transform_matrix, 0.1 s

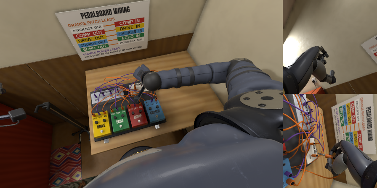R 475 -220 180, 23 -48 -85, 91 41 2, 2, tips 18 34 106, 19 57 108, 6 46 62, -10 44 55, -23 42 51. L 521 285 439, 86 0 -50, -50 0 -86, 33, tips 15 -13 110, 15 -80 110, 7 -43 74, -10 -40 66, -21 -39 60. Base. Head -25 61. Camera 110 -28 738, 45 -21 -87, -42 -91 0
right matrix: -0.336 0.913 0.232 0.475 0.780 0.408 -0.475 -0.220 -0.528 0.021 -0.849 0.180; gripper: 0.002; thumb: 0.018 0.034 0.106; index: 0.019 0.057 0.108; middle: 0.006 0.046 0.062; ring: -0.010 0.044 0.055; little: -0.023 0.042 0.051
left matrix: -0.001 -0.502 0.865 0.521 -1.000 0.001 -0.001 0.285 0.000 -0.865 -0.502 0.439; gripper: 0.033; thumb: 0.015 -0.013 0.110; index: 0.015 -0.080 0.110; middle: 0.007 -0.043 0.074; ring: -0.010 -0.040 0.066; little: -0.021 -0.039 0.060
base: 0.000 0.000 0.000
head: -0.437 1.057

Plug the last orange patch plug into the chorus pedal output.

right matrix: -0.400 0.855 0.330 0.462 0.684 0.518 -0.514 -0.217 -0.610 0.020 -0.792 0.181; gripper: 0.000; thumb: 0.019 0.043 0.101; index: 0.021 0.047 0.103; ring: -0.011 0.043 0.055; little: -0.022 0.042 0.051
left matrix: -0.001 -0.502 0.865 0.521 -1.000 0.000 -0.001 0.285 0.000 -0.865 -0.502 0.439; gripper: 0.034; index: 0.015 -0.081 0.110
